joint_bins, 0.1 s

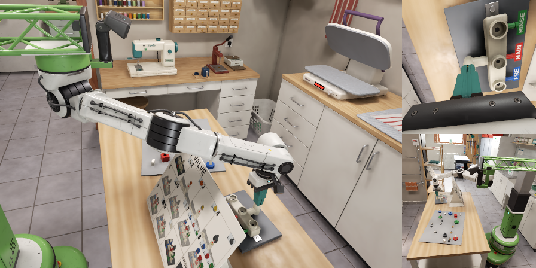R joints 52 93 -116 51 -70 72 75, 903 -276 78, 0 0 -100, -99 -16 0, 2. Torso joints 465. Base. Camera 466 -865 769, 28 80 -53, 96 -29 7

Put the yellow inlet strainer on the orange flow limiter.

128 128 128 128 128 128 128 43 128 128 128 128
